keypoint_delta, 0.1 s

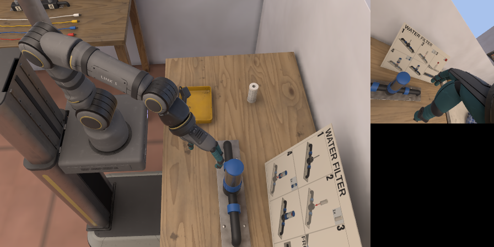R 4 736 393, -1 100 0, 83 1 -56, 71, tips 13 -2 104, 18 81 105, 3 82 105. Base. Camera 1053, -5 83 55, 100 6 0

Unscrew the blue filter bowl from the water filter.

R549535513547501510457499487t500521501i500486501m500492500
